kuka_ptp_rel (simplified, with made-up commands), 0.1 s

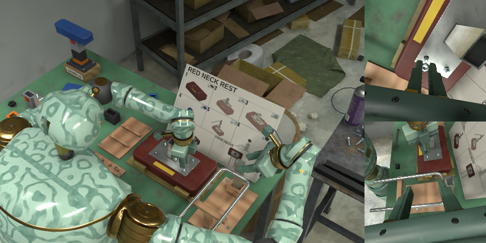R joints 66 63 -41 90 -97 115 -104, 470 -295 261, -7 74 -67, 100 9 -1, 47. L joints 93 0 -97 80 -123 99 157, 458 -62 100, 0 -1 -100, 96 29 0, 12. Torso joints 324. Base. Camera -290 -664 1298, 54 44 -72, 61 -79 -2

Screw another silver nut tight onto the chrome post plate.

R: PTP_REL {A1 0.02, A2 -0.03, A3 0.00, A4 0.03, A5 -0.02, A6 -0.01, A7 0.07}
L: PTP_REL {A1 -0.31, A2 0.13, A3 -0.13, A4 0.01, A5 -0.16, A6 -0.27, A7 0.05}
L: GRIP(0.0)
